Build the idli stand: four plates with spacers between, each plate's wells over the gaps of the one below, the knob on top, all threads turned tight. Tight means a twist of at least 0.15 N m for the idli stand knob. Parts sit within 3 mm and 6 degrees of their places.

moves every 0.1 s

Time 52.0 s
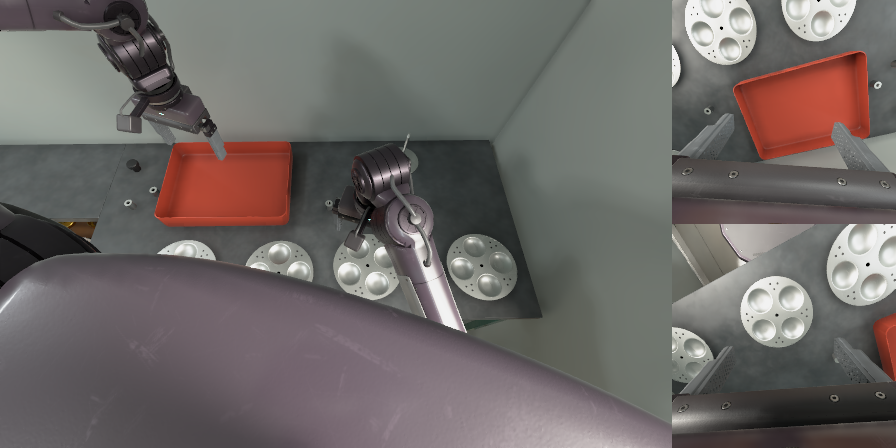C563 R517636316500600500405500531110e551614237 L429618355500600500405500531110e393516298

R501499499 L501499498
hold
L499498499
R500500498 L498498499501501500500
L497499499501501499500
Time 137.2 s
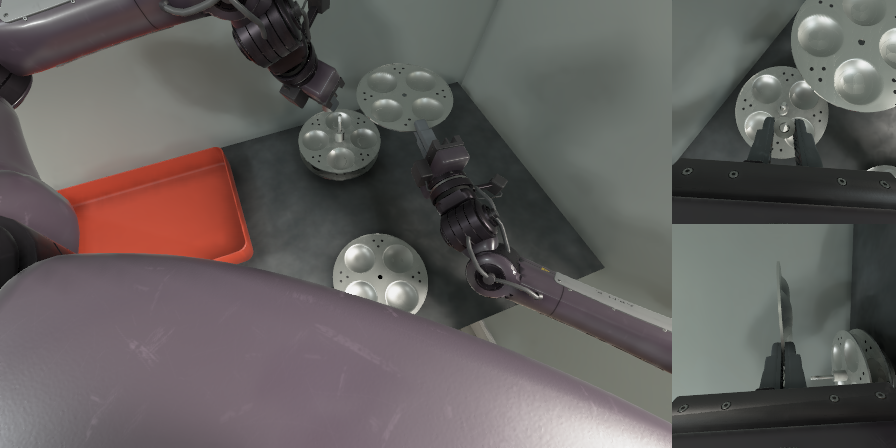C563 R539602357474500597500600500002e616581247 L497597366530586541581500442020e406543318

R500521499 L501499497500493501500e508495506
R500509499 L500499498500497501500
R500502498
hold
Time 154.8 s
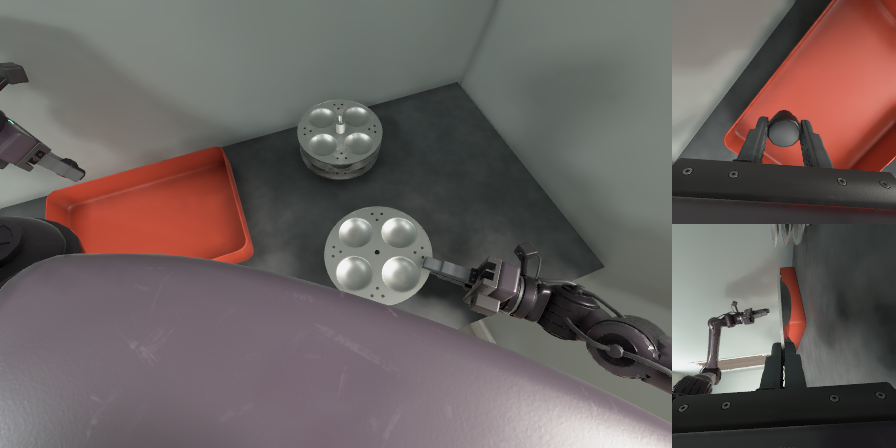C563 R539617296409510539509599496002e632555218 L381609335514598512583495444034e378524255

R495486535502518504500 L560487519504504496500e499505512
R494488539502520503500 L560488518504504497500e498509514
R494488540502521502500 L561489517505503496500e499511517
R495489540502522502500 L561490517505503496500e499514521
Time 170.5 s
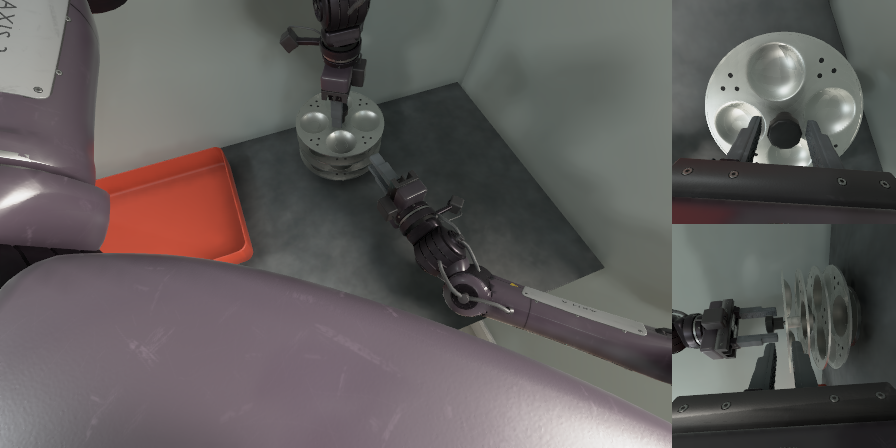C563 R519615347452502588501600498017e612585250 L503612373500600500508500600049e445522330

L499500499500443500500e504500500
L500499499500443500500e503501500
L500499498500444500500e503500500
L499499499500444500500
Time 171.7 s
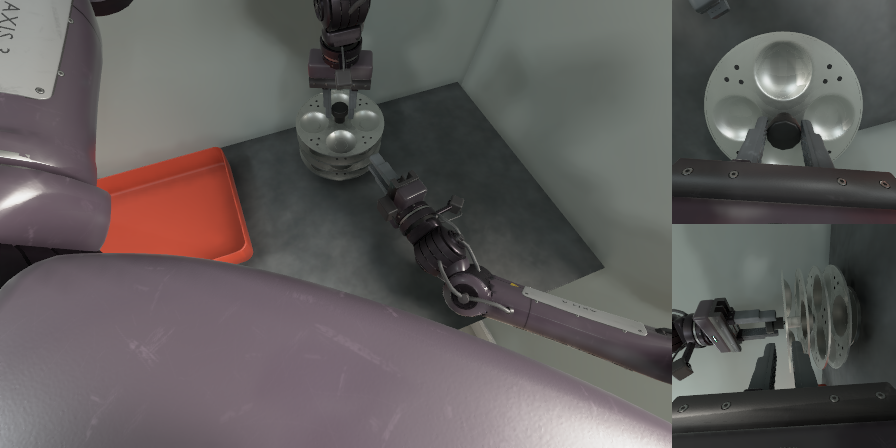C563 R519615347452502588501600498017e612585250 L502612373500600500400500503034e445522330

hold
hold
L500499499500502500500
L500500499500513500500
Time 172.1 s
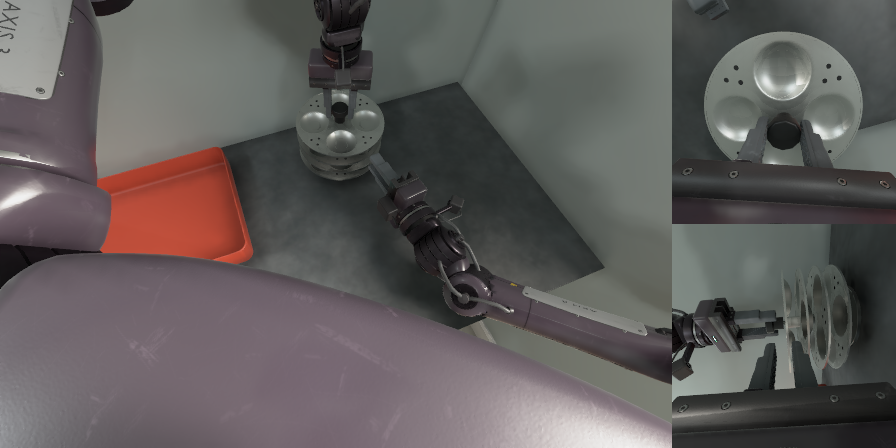C563 R519615347452502588501600498017e612585250 L503612373500600500400500505034e446522330

L500501499500527500500
L500501499500541500500
L500502499500551500500e505490497
L500503498500555500500
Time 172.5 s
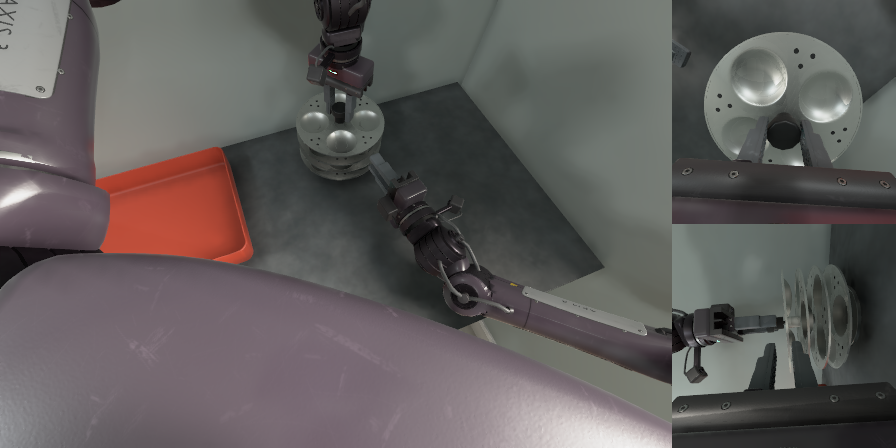C563 R519615347452502588501600498017e612585250 L503612374500600500419500559034e447519330

L500504498500556500500
L500504498500557500500e504498499
L500504498500557500500e503503501
L500504498500556500500e503502501
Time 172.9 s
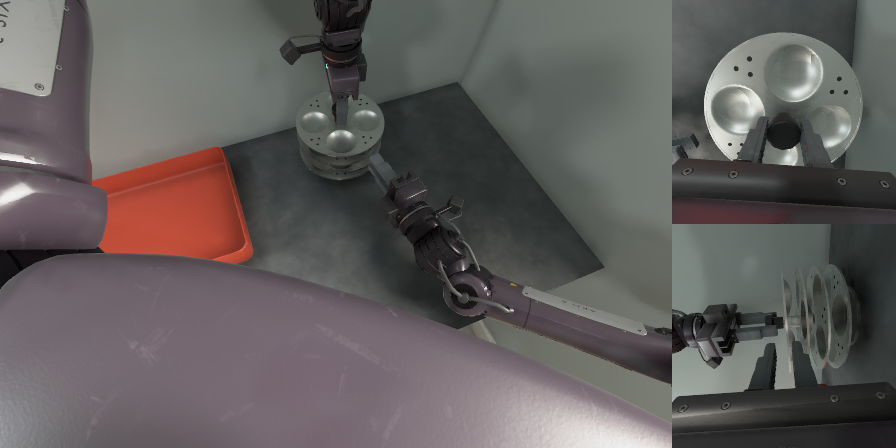C563 R519615347452502588501600498017e612585250 L503612374500600500492500600034e448516329

L500504498500557500500e503503501
L500503498500557500500e502505502
L500503498500556500500
L500503498500557500500e503502501
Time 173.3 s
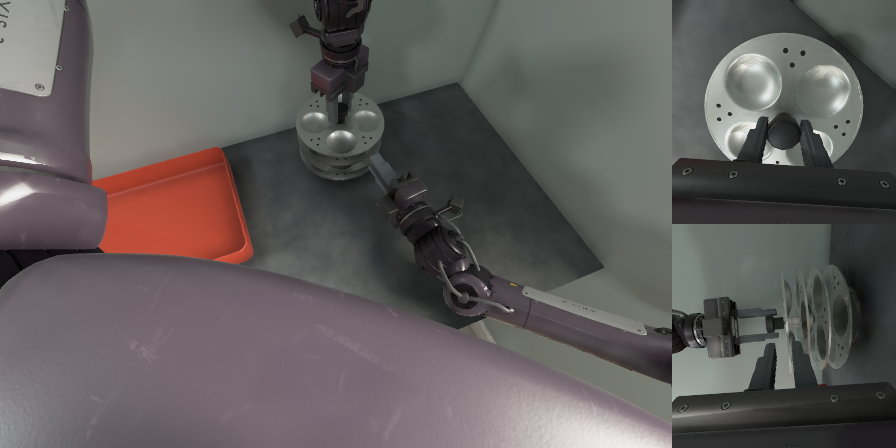C563 R519615347452502588501600498017e612585250 L503612374500600500571500571034e448516329

L500503498500557500500e502506502
L500503498500556500500e502504501
L500503498500556500500e502503501
L500503498500557500500e503503501
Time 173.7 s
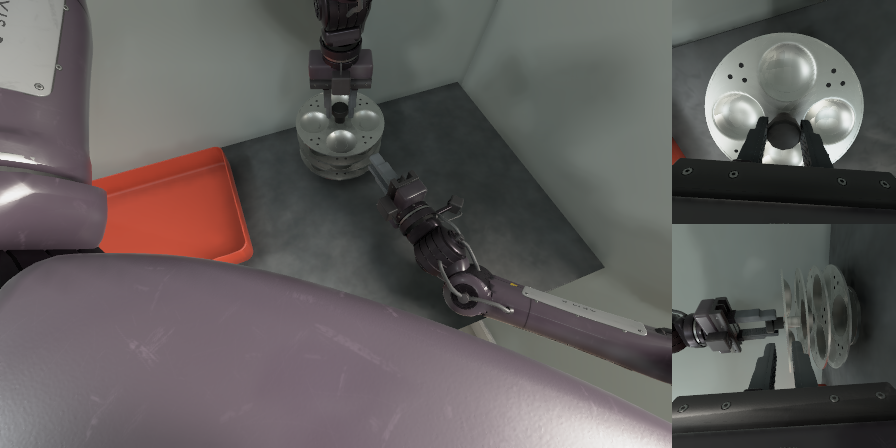C563 R519615347452502588501600498017e612585250 L503612374500600500600500492034e448516329

L500503498500557500500e503502501
L500503498500557500500e502503501
L500503498500556500500e502505502
L499503498500556500500
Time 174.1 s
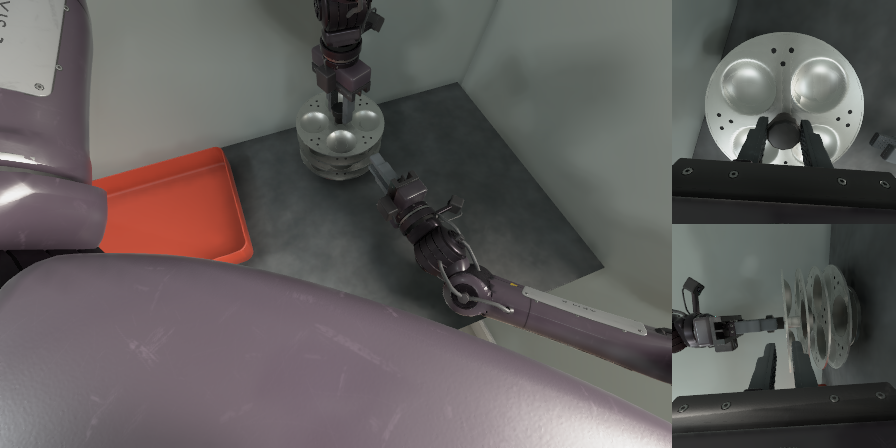C563 R519615347452502588501600498017e612585250 L503612374500600500559500419034e448516329

L499503498500557500500e503503501
L499503498500557501500e502506502
L499503498500557501500e503503501
L499503498500556500500e502503501
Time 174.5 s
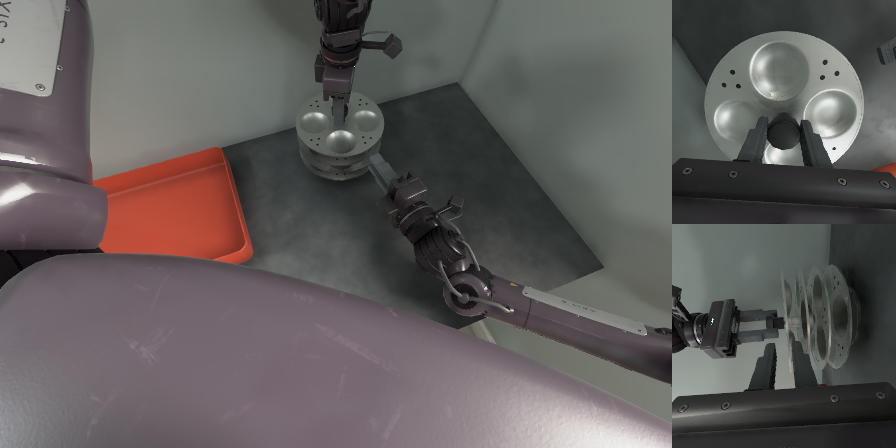C563 R519615347452502588501600498017e612585250 L503612374500600500476500403034e448516329

L499503498500554500500
L499503498500546500500
L499503498500535500500
L500503498500519500500
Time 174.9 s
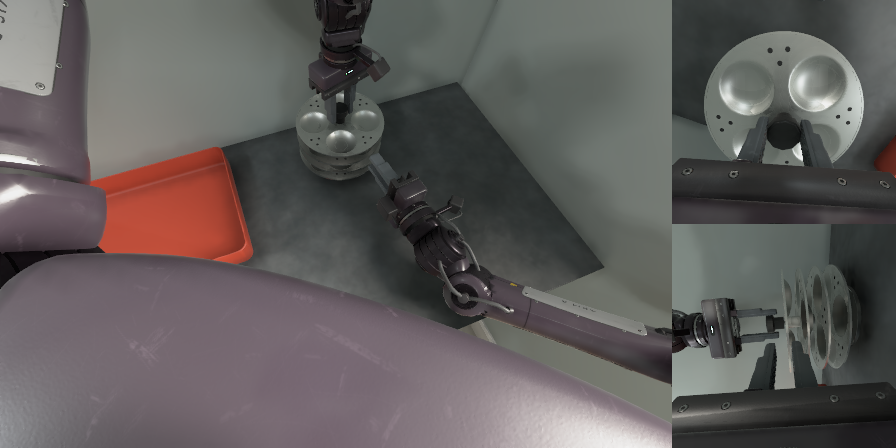C563 R519615347452502588501600498017e612585250 L503612374500600500420500440034e449514328

hold
hold
L499503499500500500515
hold
hold
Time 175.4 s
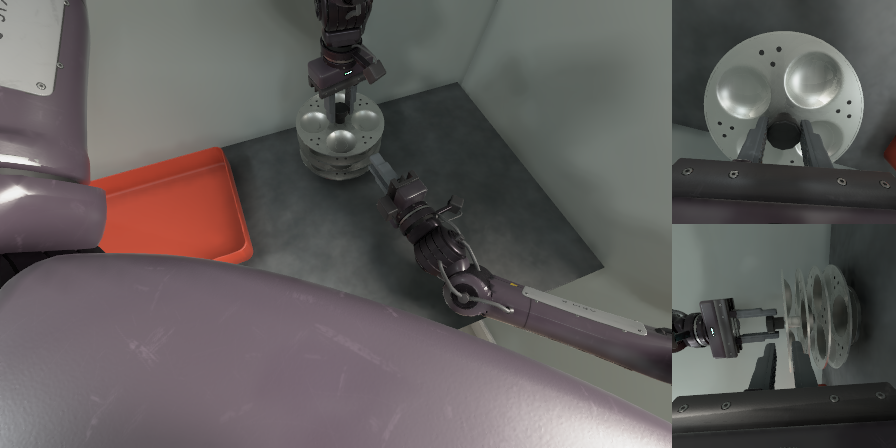C563 R519615347452502588501600498017e612585250 L503612374500600500417500445034e449513328

hold
hold
hold
L500498498501497500500
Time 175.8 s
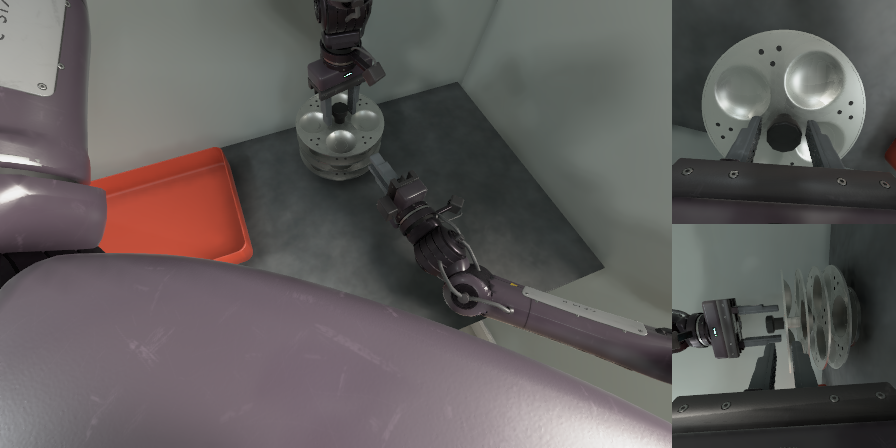C563 R519615347452502588501600498017e612585250 L502613373500600500417500445049e449514328

L500498498500486500500
L500498499500473500500
L499499499500460500500
L499498499500449500500
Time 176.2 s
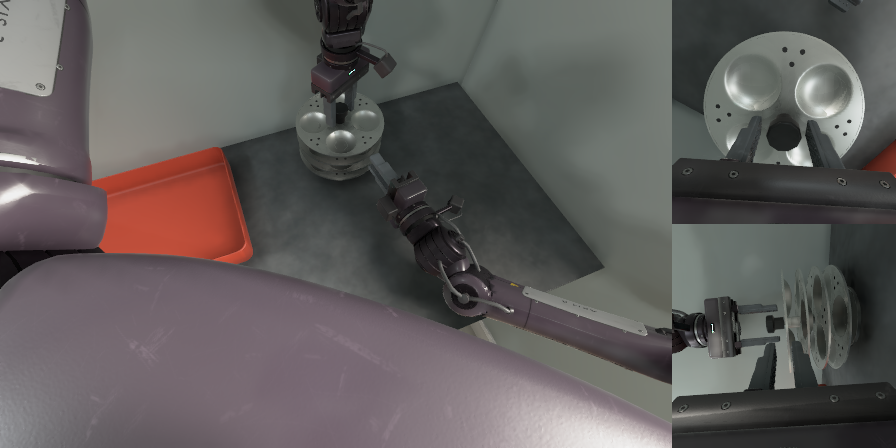C563 R519615347452502588501600498017e612585250 L503612373500600500444500417049e448516329

L499498499500444500500
L499498499500444500500
L500499499500444500500
L500499499500444500500e501507502
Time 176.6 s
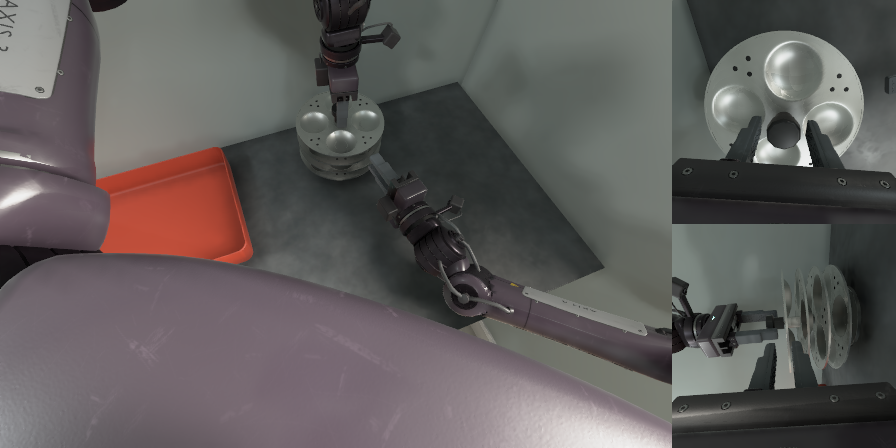C563 R519615347452502588501600498017e612585250 L503612374500600500526500403049e445522330

L500500498500444500500e502503501
L500499498501444500500e503499500
L500499499500444500500e503500500
L500499499500443500500e503501500
